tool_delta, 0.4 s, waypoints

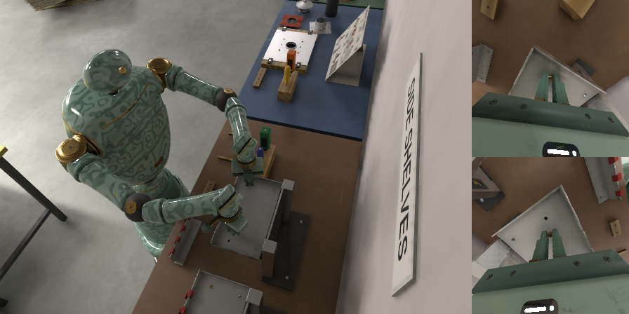R -92 1033 467, -2 100 0, -77 -1 63, 9. L -26 1058 672, 4 100 -7, 100 -4 2, 9. Base. Camera 1273, -6 80 60, 100 7 0

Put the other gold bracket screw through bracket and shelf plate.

R498497505501500500491 L501501503500501500491 B500500500
